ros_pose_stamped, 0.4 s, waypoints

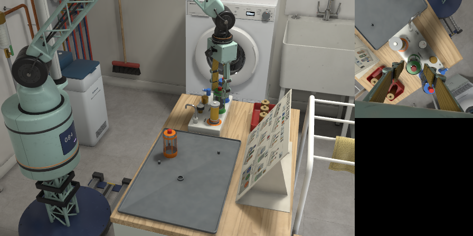R 762 327 155, 0 0 -100, -70 72 0, 74. Base. Camera 1035 -1215 1035, -25 79 -55, 96 29 -2
pose: {position: {x: 0.7617, y: 0.3266, z: 0.1554}, orientation: {x: -0.377, y: 0.926, z: 0.001, w: 0.001}}
gripper: {position: 0.0736}
base: {forward: 0.0000, left: 0.0000, turn_left: 0.000}

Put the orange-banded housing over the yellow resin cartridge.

pose: {position: {x: 0.7537, y: 0.3081, z: 0.2143}, orientation: {x: -0.549, y: 0.836, z: 0.001, w: 0.003}}
gripper: {position: 0.0735}
base: {forward: 0.0000, left: 0.0001, turn_left: 0.000}
